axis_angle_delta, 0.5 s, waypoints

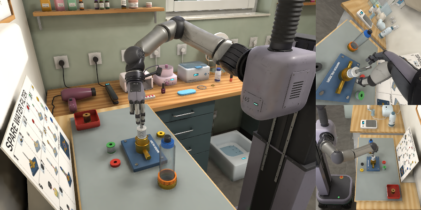R 465 -125 164, 0 0 -100, 31 95 0, 54, tips 13 6 104, 20 72 106, 5 72 105, -9 34 55. Base. Camera 652 501 533, -33 -83 -45, -93 37 -1

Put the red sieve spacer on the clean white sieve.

position: 8.2 1.7 -1.0; rotation: -0.01 0.01 1.00 11.3; gripper: 5.4; thumb: 0.0 0.0 0.0; index: 0.0 0.0 0.0; middle: 0.0 0.0 0.1; ring: 0.0 0.0 0.0
base: 0.0 0.0 0.0
